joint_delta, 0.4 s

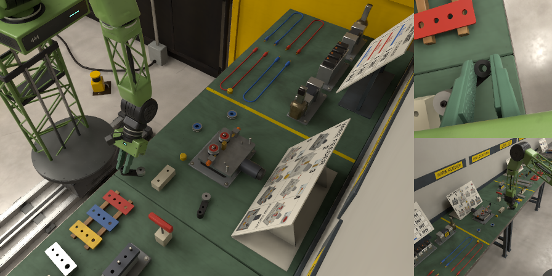R joints 12 60 118 84 -33 -2, 728 -272 44, -2 -55 -83, -100 7 -2, 19. Torso joints 870. Base. Camera 1310 -700 1040, -32 55 -77, 86 51 1

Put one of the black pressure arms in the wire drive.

R488476511295524568481
